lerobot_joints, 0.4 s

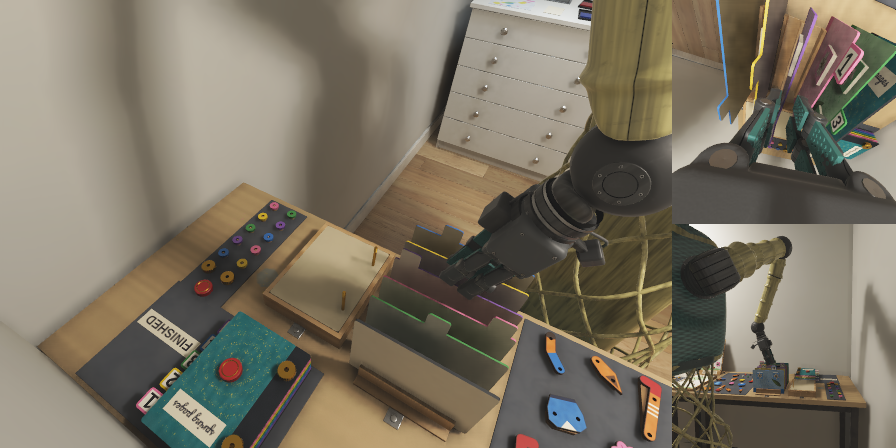R joints 122 -11 34 119 -86 -43 -12, 543 36 981, 18 -29 -94, 83 56 -1, 19. Torso joints 845. Base. Camera 834 220 1375, -31 -62 -72, -91 42 3
{"j1.pos": 122.0, "j2.pos": -11.3, "j3.pos": 34.2, "j4.pos": 118.8, "j5.pos": -86.1, "j6.pos": -43.1, "j7.pos": -12.1, "grip.pos": 17, "t1.pos": 845.2, "forward.pos": 0.0, "left.pos": 0.0, "turn_left.pos": 0.0}

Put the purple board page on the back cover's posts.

{"j1.pos": 116.6, "j2.pos": -10.3, "j3.pos": 34.1, "j4.pos": 117.1, "j5.pos": -91.3, "j6.pos": -45.6, "j7.pos": -9.0, "grip.pos": 17, "t1.pos": 846.1, "forward.pos": 0.3, "left.pos": 0.0, "turn_left.pos": 0.0}
